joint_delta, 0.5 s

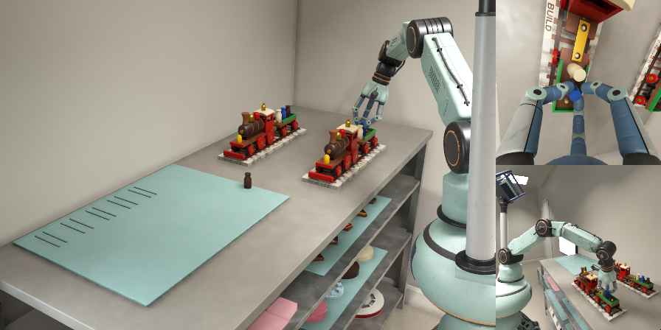R joints 55 51 59 26 70 -50, 426 -483 110, 24 21 -95, 94 -27 18, 15, tips 0 -16 146, 12 6 145, -14 9 146. Torso joints 286. Base. Camera -189 1202 683, 50 -78 -39, -84 -54 1

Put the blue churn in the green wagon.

R500500500500500500507t500495500i504502500m496502500
